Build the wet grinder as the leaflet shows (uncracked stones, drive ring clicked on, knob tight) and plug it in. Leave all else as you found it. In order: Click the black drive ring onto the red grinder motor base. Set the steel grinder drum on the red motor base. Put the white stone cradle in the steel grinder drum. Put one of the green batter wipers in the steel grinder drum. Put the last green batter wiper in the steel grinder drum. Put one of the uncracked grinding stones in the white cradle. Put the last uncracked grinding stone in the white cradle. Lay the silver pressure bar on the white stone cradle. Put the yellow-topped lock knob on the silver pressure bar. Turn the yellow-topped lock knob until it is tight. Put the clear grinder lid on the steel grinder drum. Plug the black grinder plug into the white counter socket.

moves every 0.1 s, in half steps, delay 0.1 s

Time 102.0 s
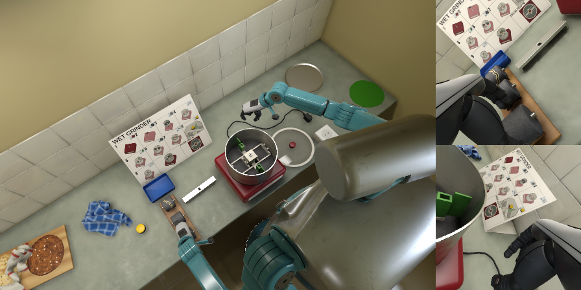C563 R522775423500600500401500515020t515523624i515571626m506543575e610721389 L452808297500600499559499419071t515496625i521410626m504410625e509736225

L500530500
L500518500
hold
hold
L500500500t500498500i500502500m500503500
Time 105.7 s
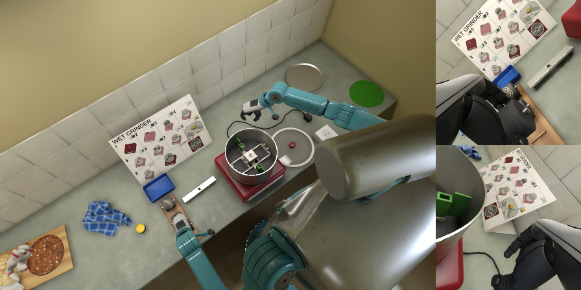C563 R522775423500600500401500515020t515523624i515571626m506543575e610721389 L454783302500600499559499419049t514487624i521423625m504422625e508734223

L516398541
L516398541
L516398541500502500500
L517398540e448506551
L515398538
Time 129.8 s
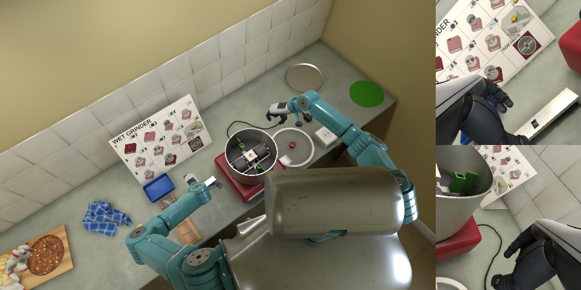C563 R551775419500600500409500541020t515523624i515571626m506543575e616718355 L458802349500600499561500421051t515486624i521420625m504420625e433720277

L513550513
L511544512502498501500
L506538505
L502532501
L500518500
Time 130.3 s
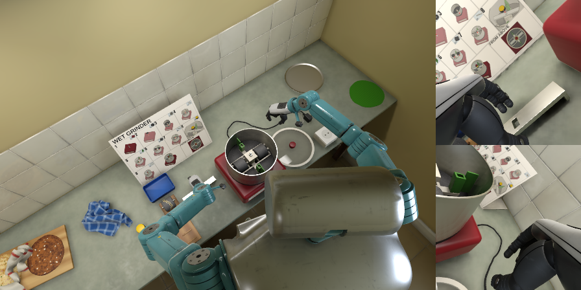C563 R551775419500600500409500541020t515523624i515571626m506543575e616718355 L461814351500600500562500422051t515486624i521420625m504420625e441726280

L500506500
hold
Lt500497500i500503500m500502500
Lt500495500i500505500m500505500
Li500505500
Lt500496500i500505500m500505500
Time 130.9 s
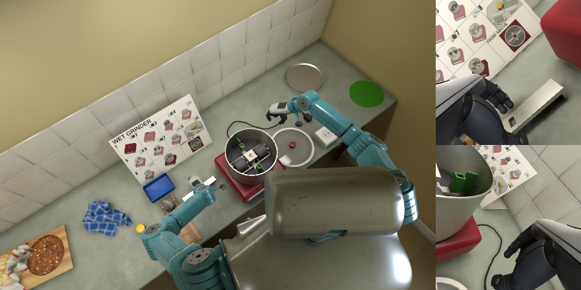C563 R551775419500600500409500541020t515523624i515571626m506543575e616718355 L461815351500600500562500422045t515483624i521423625m504423625e443727281

Lt500496500i500505500m500505500
Lt500496500i500505500
Lt500496500i500505500m500505500
Lt500496500i500505500m500504500
Lt500496500i500505500m500504500
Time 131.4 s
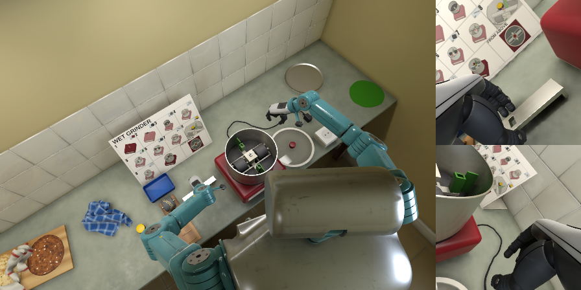C563 R551775419500600500409500541020t515523624i515571626m506543575e616718355 L461815351500600500562500422032t515478624i521431625m504430625e443727280

Lt500496500i500505500m500504500
Lt500495500i500505500m500504500
Lt500495500i500505500m500504500
Lt499500500i500501500m500505500
Lt500495499i500504499m500501500
Lt501485496i500510497m500503499
Lt502475492i500516494m500506497
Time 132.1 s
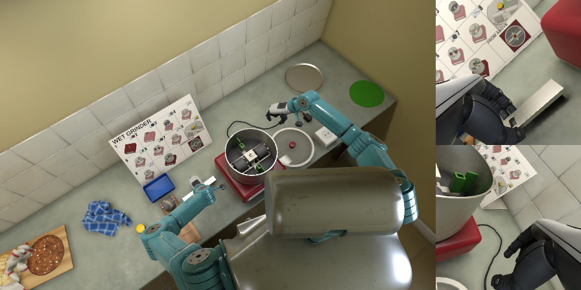C563 R551775419500600500409500541020t515523624i515571626m506543575e616718355 L461815351500600500562500422023t515475625i521436626m504436626e443727281

Lt502472490i499518493m500508496
Li499518493
L502496501m500508497
L500472500t503473491e482484500
L499444502e467474499
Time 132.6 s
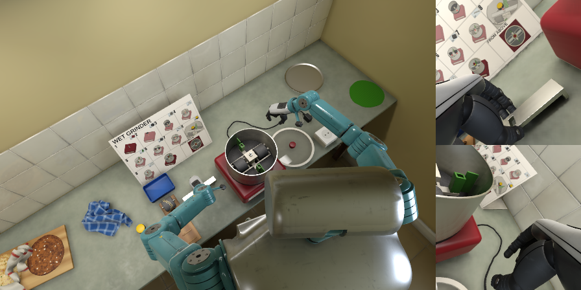C563 R551775419500600500409500541020t515523624i515571626m506543575e616718355 L461815351500600500562500422020t515472624i522437625m504436625e443727280

L499434502e465472495
L500440500e474476494
L500464500
L500488500
hold
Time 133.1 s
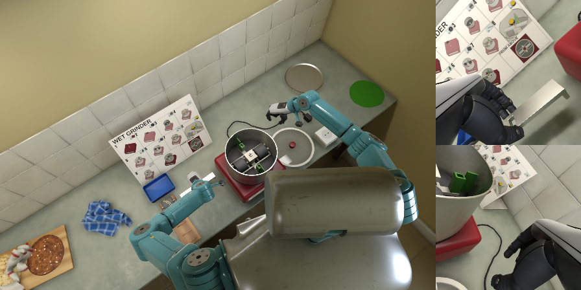C563 R551775419500600500409500541020t515523624i515571626m506543575e616718355 L461802351500600500562500422020t515472624i522437625m504436625e436721280

hold
L500468500
L502432501
L499408502
L500398500e467458499
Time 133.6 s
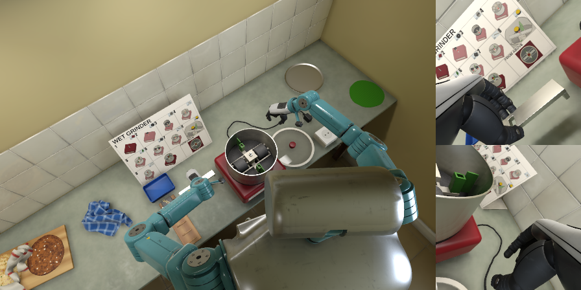C563 R551775419500600500409500541020t515523624i515571626m506543575e616718355 L461792351500600500562500422020t515472624i522437625m504436625e433718279

L500392500500502500500e467454502
L502392501e472458503
L502392501e477460507
L505392504e481460513
L521398509e494468529
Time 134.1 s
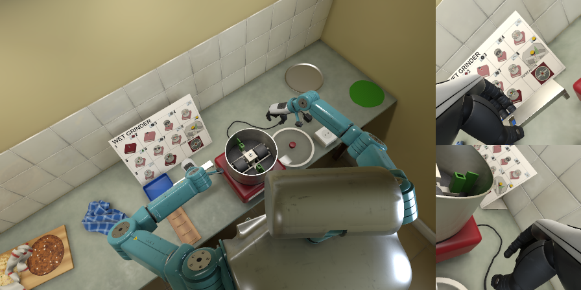C563 R551775419500600500409500541020t515523624i515571626m506543575e616719355 L461763351500600501561501421020t515472624i522437625m504436625e425707279

L542408518t504473490e509478549
L567432529e531494569
L586458537500502500500e551506583
L598482541e567514586
L601494541e576516580
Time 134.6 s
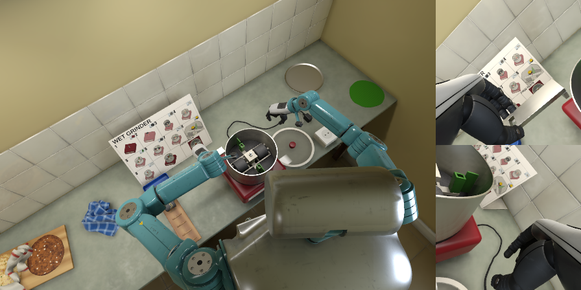C563 R551775419500600500409500541020t515523624i515571626m506543575e616718355 L477745358500600501561501420020t515472624i522437625m504436625e430703293

L601498541e583514573
L601502541e585510567
L601510541e587508558
L596518540e589508546
L593526537e589508536
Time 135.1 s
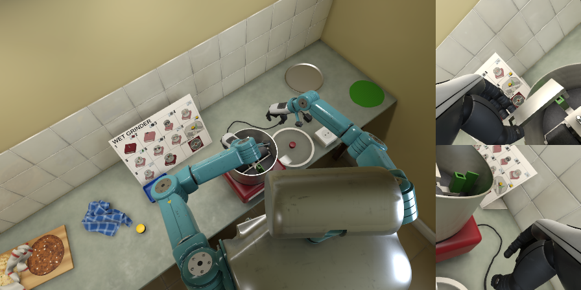C563 R551775419500600500409500541020t515523624i515571626m506543575e616719355 L504746369499600500561500421020t516472624i522437625m504436625e453707313

L587536535e584510527
L562544525e562514512
L535550513e537518499
L513552506e516520493
L504548501501502498500e506518489
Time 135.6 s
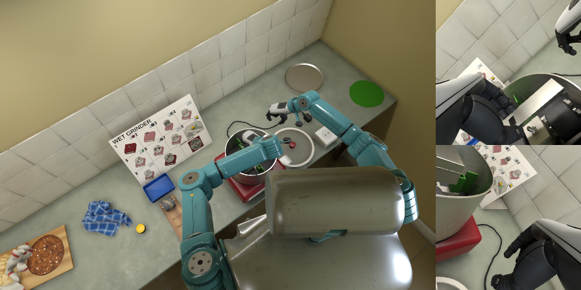C563 R551775419500600500409500541020t515523624i515571626m506543575e616718355 L521757376499600500561501421020t516472624i522437625m504436625e473710319

L500530500
hold
hold
hold
hold
L500502500502500501500
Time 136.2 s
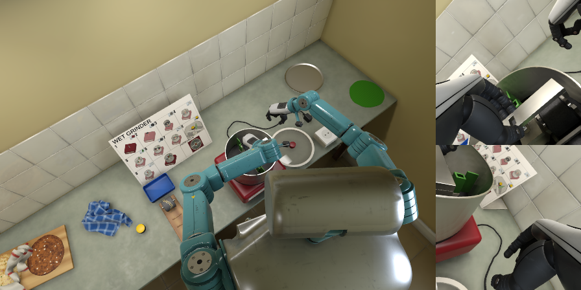C563 R551775419500600500409500541020t515523624i515571626m506543575e616718355 L521763376500600501560501420020t516472624i522437625m504436625e474712317

L499508502
L499516502
L500524500t505474491i498519493m500509496
L500530500
L500528500
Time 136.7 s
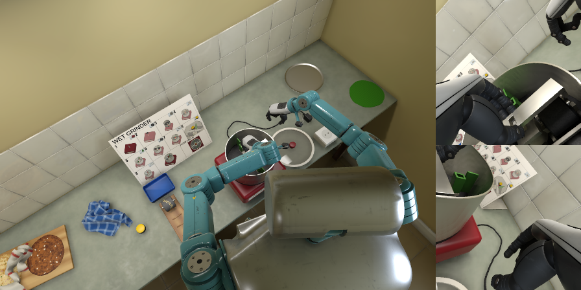C563 R551775419500600500409500541020t515523624i515571626m506543575e616718355 L521767376499600501560501420020t517472624i521437626m504437625e474714316

L500516500
Lt501473490i500519493
hold
hold
L498490499
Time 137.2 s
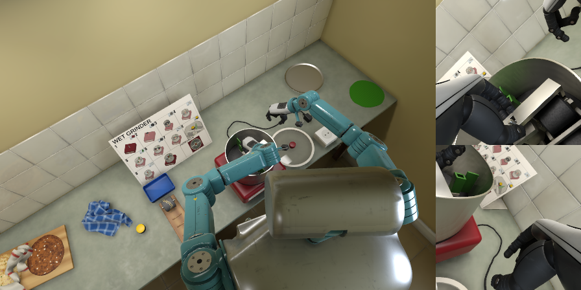C563 R551775419500600500409500541020t515523624i515571626m506543575e616718355 L521770376499600501560502420019t518472624i520437626m504438624e475715316

L498476499
L499468502t500473490
L500468500
L500480500
hold
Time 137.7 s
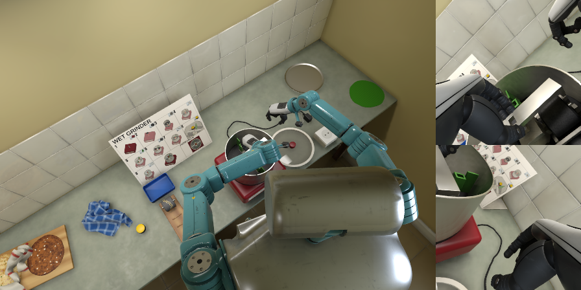C563 R551775419500600500409500541020t515523624i515571626m506543575e616718355 L521763376499600501560502420019t517472624i520437626m504437624e474713316

hold
L501498498503510497500e484494500
L501500498504518495500
L498500499503512497500
Lt500474490
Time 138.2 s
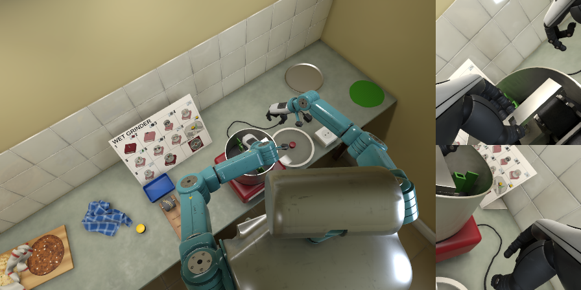C563 R551775419500600500409500541020t515523624i515571626m506543575e616718355 L521763376501600503554502416019t517472624i520437626m504437624e471712316

hold
hold
L500502500500500497500
L499506502
L499514502
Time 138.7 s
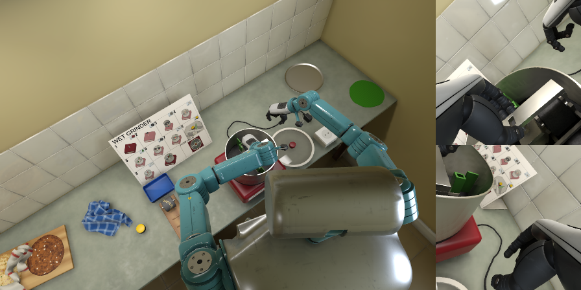C563 R551775419500600500409500541020t515523624i515571626m506543575e616718355 L521764376503600503553501415020t515472624i520437626m504437625e470713316

L500524500
L500528500
L500528500
L500518500
hold
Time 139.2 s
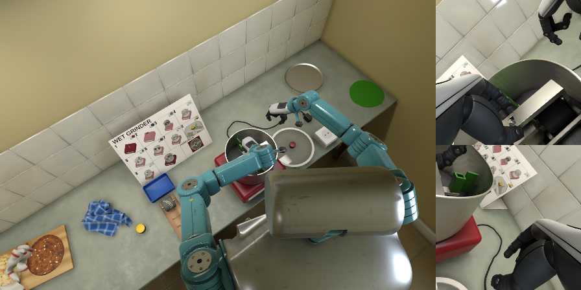C563 R551775419500600500409500541020t515523624i515571626m506543575e616718355 L521770376503600503553501415020t515472624i520437625m504437625e471715314

hold
hold
L500490497
L500476497
L499466502
L499466502
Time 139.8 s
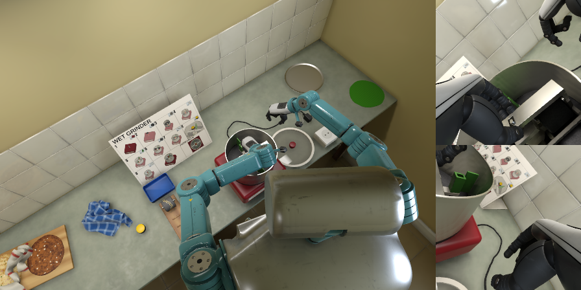C563 R551775419500600500409500541020t515523624i515571626m506543575e616718355 L521767376503600503553501415020t514472624i520437626m504437625e470715315

L500478500
hold
hold
hold
L503502500502488501500e511498506
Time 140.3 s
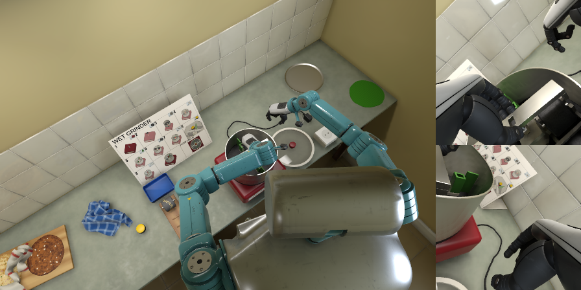C563 R551775419500600500409500541020t515523624i515571626m506543575e616718355 L521763376503600503553501415020t514472624i520437626m504437625e470713315

L503502500502480501500
L503502500502486501500t503474491
hold
L500500500500498500500
hold
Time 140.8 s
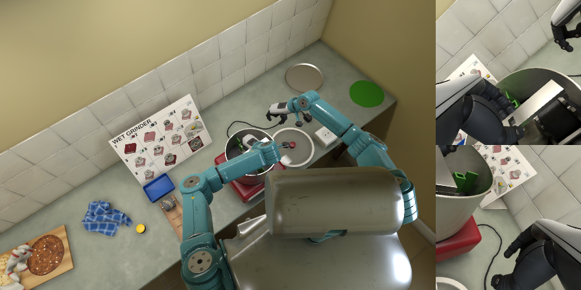C563 R551775419500600500409500541020t515523624i515571626m506543575e616719355 L521763376502600504561502421020t515472624i520437626m504437625e473713316

hold
L502500501499502502500
L502502501497502503500
L500512500
L500524500
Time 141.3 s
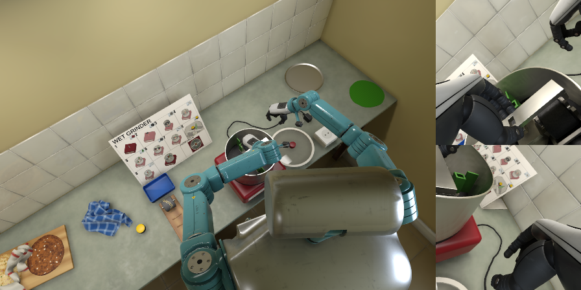C563 R551775419500600500409500541020t515523624i515571626m506543575e616719355 L522764376501600503561502421020t515472624i520437626m504437625e474713317

L500530500
L500528500
L500516500
L500506500
hold
